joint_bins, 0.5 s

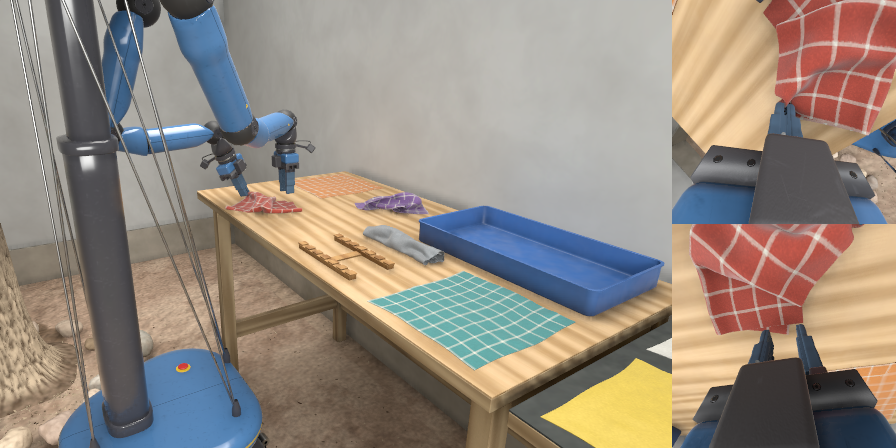R joints -41 28 64 -1 -94 -139, 475 120 51, 0 -3 -100, 1 100 -3, 34. L joints 2 -26 120 3 -70 -59, 359 213 33, 39 -4 -92, -77 -56 -31, 2. Torso joints 735. Base. Camera -261 -1316 478, 52 79 -32, 84 -54 1

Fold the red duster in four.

124 126 121 128 137 131 92 128 128 128 128 128 128 14 128 128 128 128
